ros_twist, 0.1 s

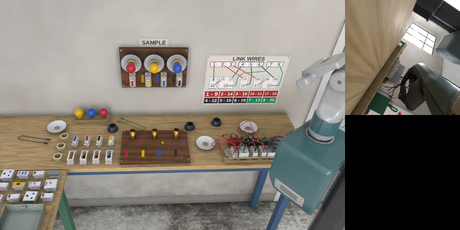R 327 -273 916, 82 55 -18, -56 83 0, 0, tips 16 40 106, 19 53 108, 7 45 62, -10 43 56, -22 41 51. Base. Camera -173 772 1916, 59 -51 -63, -63 -77 3

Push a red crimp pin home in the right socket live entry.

twist: {linear: {x: 0.006, y: 0.013, z: 0.001}, angular: {x: 0.00, y: 0.06, z: 0.00}}
gripper: {position: 0.000}
thumb: {thumb_x: 0.000, thumb_y: 0.000, thumb_z: 0.000}
index: {index_x: 0.000, index_y: 0.000, index_z: 0.000}
middle: {middle_x: 0.000, middle_y: 0.000, middle_z: 0.000}
ring: {ring_x: 0.000, ring_y: 0.000, ring_z: 0.000}
little: {little_x: 0.000, little_y: 0.000, little_z: 0.000}
cmd_vel: {linear: {x: 0.000, y: 0.000}, angular: {z: 0.00}}
